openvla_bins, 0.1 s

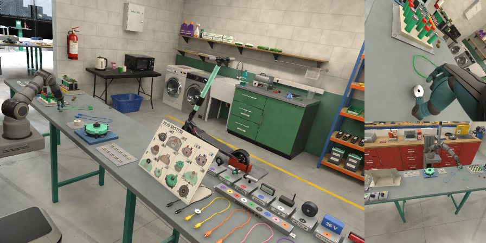R -977 -100 2045, -14 93 34, -2 -35 94, 24, tips 13 14 91, 13 64 91, 6 37 62. Base. Camera 773, 15 -93 -34

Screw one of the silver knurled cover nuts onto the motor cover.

128 131 129 128 128 128 78 128 128 128 128 128 128 128 128 128 128 128 128
